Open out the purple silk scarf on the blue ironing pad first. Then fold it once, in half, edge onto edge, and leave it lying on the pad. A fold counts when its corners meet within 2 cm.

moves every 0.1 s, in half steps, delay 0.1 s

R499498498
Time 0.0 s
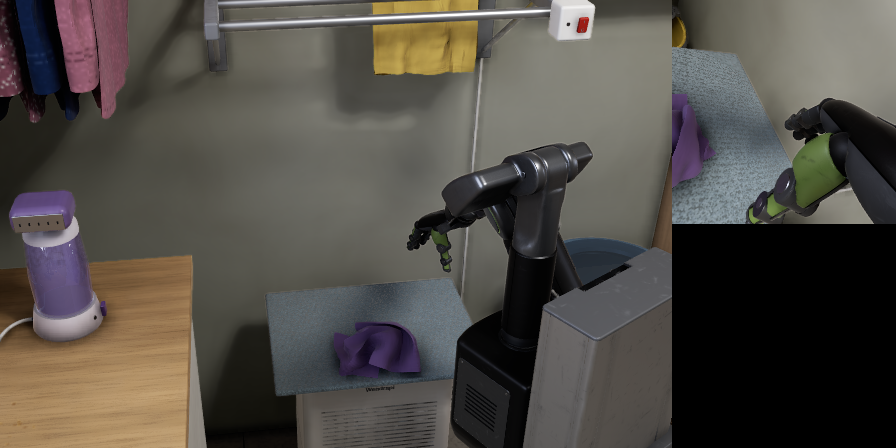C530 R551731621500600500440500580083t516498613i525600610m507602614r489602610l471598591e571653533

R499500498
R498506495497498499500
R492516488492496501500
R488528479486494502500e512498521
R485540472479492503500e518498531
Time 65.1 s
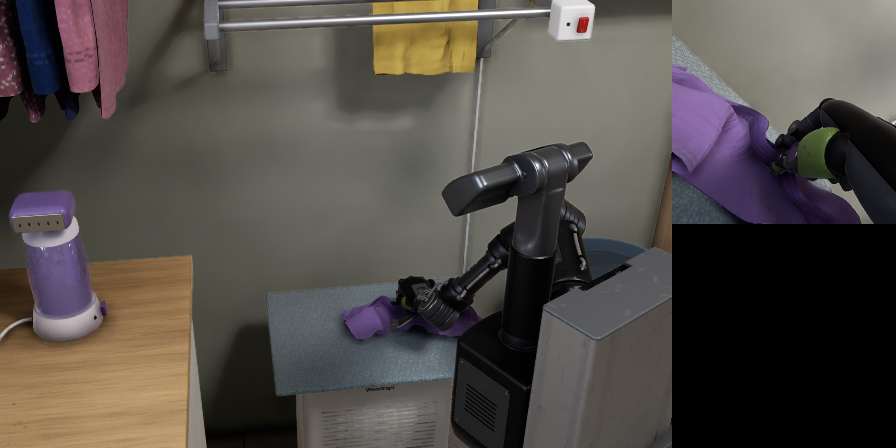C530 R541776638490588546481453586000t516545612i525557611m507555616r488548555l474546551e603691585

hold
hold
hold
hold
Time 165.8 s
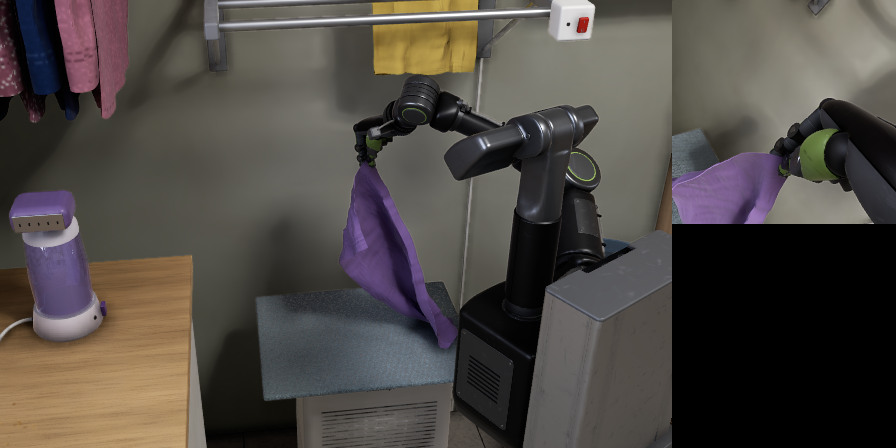C530 R517674614493599511448486584000t508547610i524552610m509558617r488548555l474546551e605667581

R499454498e500458500
R499458498e503458501
R499456498e503456501
R499456498e502454499
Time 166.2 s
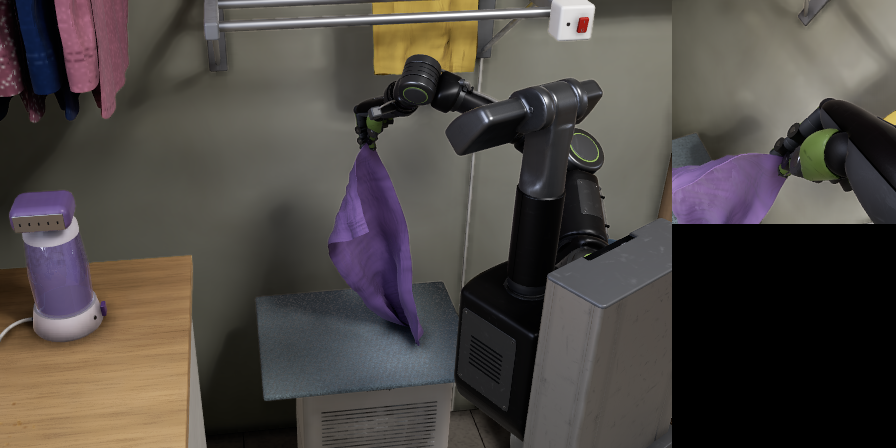C530 R517664615493599511448486584000t508547610i524552610m509558617r488548555l474546551e605658581

R498452496e500454500
R498450496e500454500
R498448496e500452500
R499450498e502452499
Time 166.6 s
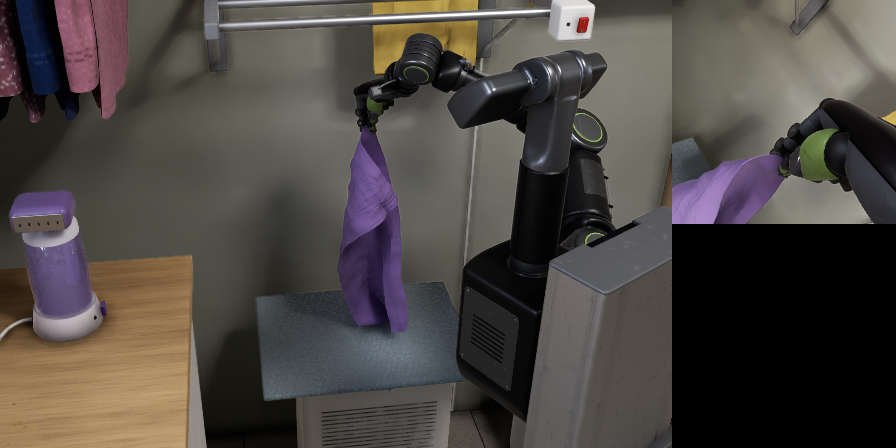C530 R517654615493599511448486584000t508547610i524552610m509558617r488548555l474546551e605649581

R498454496e502454499
R499454498e502456499
R498454496e500458500
R498458496e503460501
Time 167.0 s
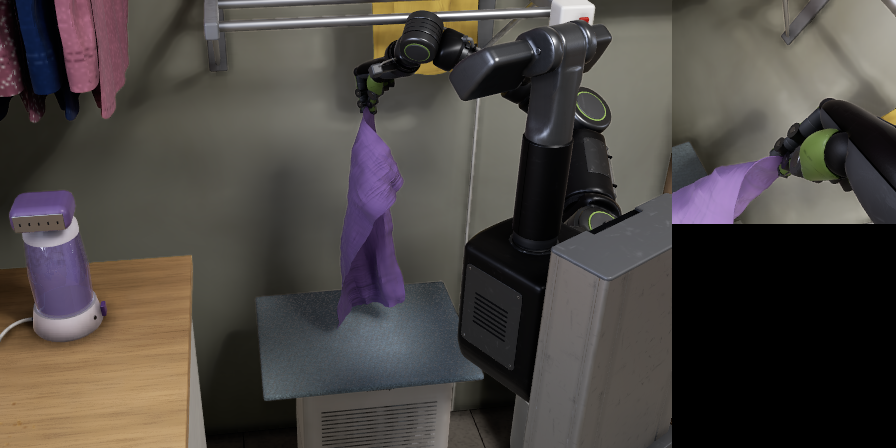C530 R517646614493599511447487584000t508547610i524552610m509558617r488548555l474546551e605639581

R496450500e507458501
R491500500500500500500
R491500500
hold
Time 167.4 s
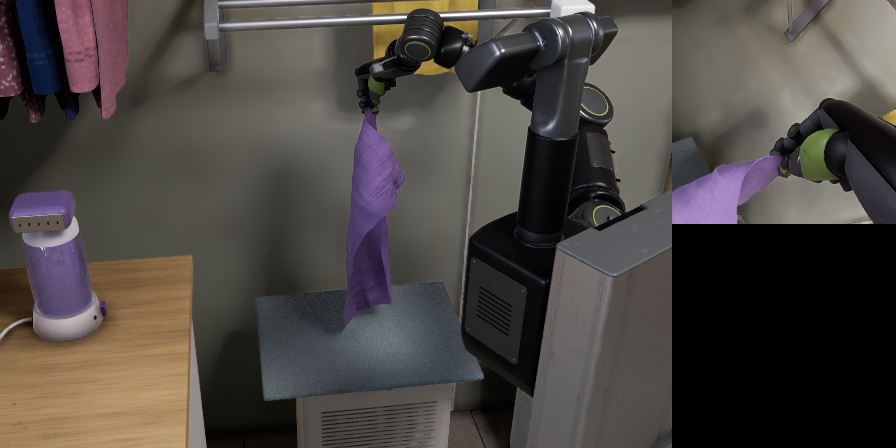C530 R518646614495599510447489584000t508547610i524552610m509558617r488548555l474546551e604637581

hold
hold
R497506497
R499510492
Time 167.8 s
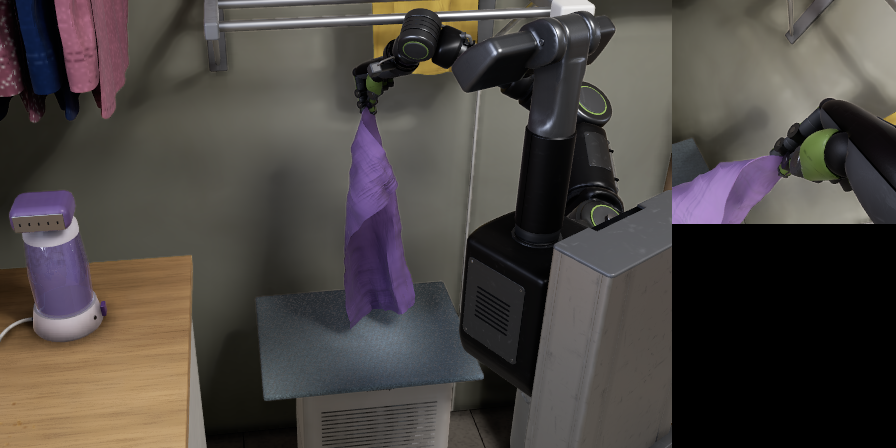C530 R517646614495599510447489584000t508547610i524552610m509558617r488548555l474546551e604637581

R501512487
R503506488
hold
hold
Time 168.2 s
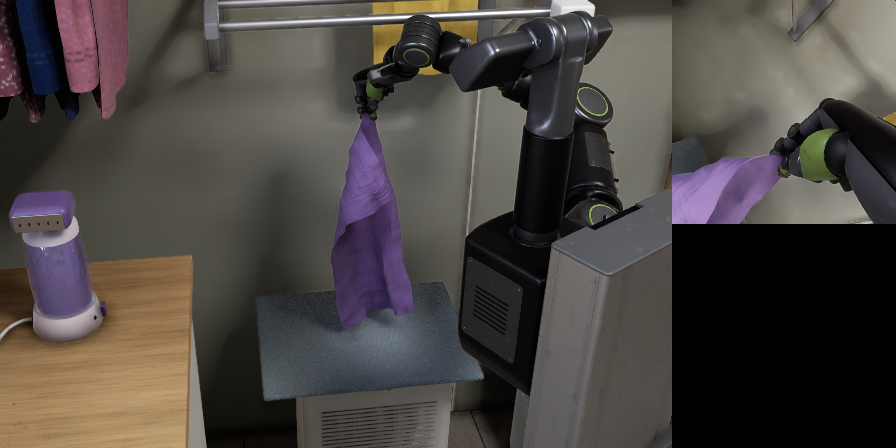C530 R517648612495599510447489584000t508547610i524552610m509558617r488548555l474546551e606637581

hold
hold
hold
hold
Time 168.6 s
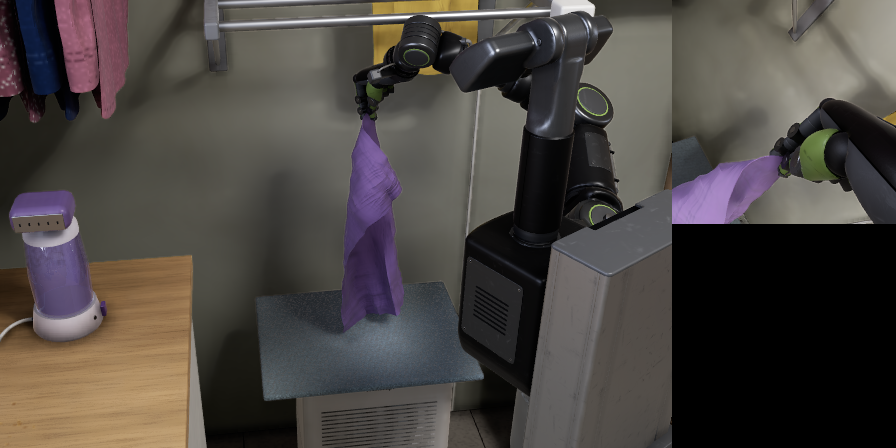C530 R517649612495599510447489584000t508547610i524552610m509558617r488548555l474546551e606637581

R499498498
hold
hold
hold
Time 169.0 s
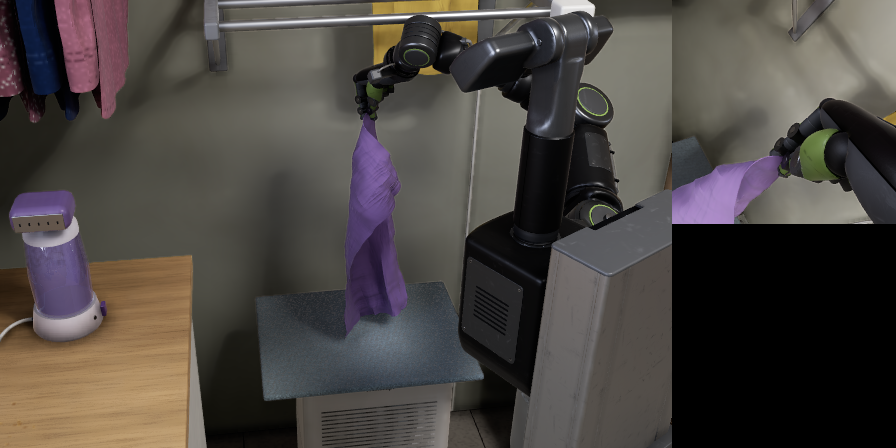C530 R517649612495599510447489584000t508547610i524552610m509558617r488548555l474546551e606637581

hold
hold
hold
hold
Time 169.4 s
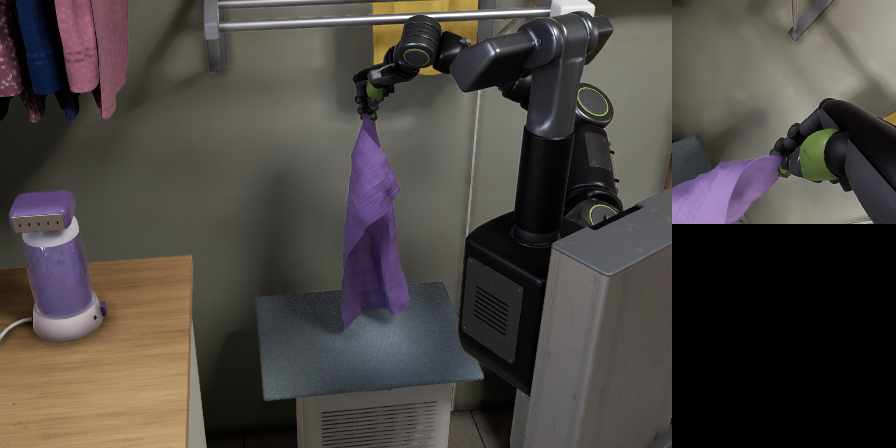C530 R517649612495599510447489584000t508547610i524552610m509558617r488548555l474546551e606637581

hold
hold
hold
hold
